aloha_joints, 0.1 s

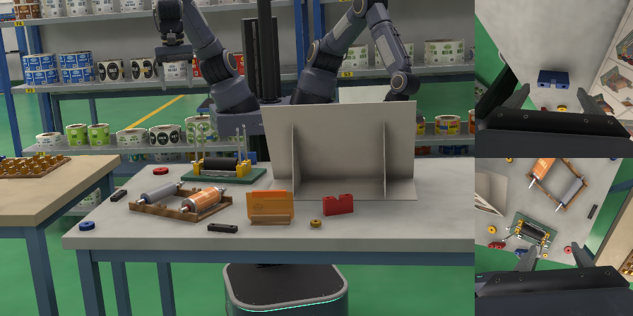R joints 29 13 19 90 -25 76 -5, 428 -374 322, 0 0 -100, 1 -100 0, 70. L joints 1 54 -19 83 18 61 36, 486 216 76, -23 -39 -89, 86 -50 0, 96. Torso joints 595. Base. Camera 2252 -457 565, -96 13 -26, 15 98 -8
[0.023, 0.940, -0.340, 1.442, 0.319, 1.060, 0.626, 0.87, 0.502, 0.219, 0.330, 1.571, -0.432, 1.320, -0.087, 0.63, 0.595, 0.000, 0.000, 0.000]

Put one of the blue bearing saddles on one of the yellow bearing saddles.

[0.025, 0.949, -0.338, 1.447, 0.322, 1.046, 0.623, 0.87, 0.502, 0.219, 0.330, 1.571, -0.432, 1.320, -0.087, 0.63, 0.595, 0.000, 0.000, 0.000]
